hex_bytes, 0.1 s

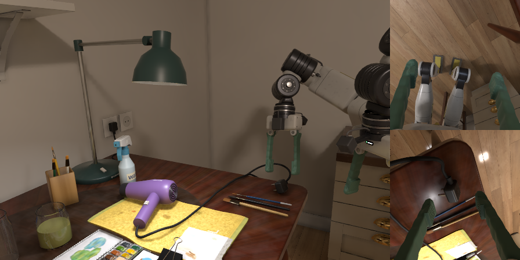R 250 364 827, -10 94 -32, 71 -16 -69, 70. L 363 326 544, 9 100 2, -25 0 97, 124. Camera 441, -1 27 96, 100 4 0

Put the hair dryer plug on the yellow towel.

8077E987E7E17F67D66E78007FF800800800800000
